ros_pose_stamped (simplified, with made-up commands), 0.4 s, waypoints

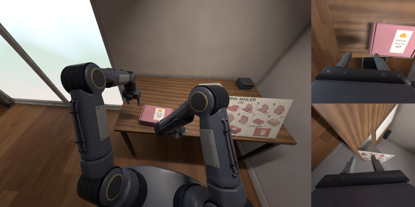R 444 -114 157, 50 -71 -50, 71 0 71, 50. L 539 273 195, 0 0 -100, 0 -100 0, 70. Base. Head 11 49. Camera 50 16 805, 64 13 -76, 20 -98 0
right_pose: {position: {x: 0.4441, y: -0.1141, z: 0.1571}, orientation: {x: 0.707, y: 0.499, z: -0.001, w: 0.501}}
right_gripper: {position: 0.0498}
left_pose: {position: {x: 0.5390, y: 0.2726, z: 0.1951}, orientation: {x: 1.000, y: -0.002, z: -0.001, w: 0.002}}
left_gripper: {position: 0.0699}
base: {forward: 0.0000, left: 0.0000, turn_left: 0.000}
head: {pan: 0.196, tilt: 0.856}

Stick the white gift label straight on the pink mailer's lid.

finished: true
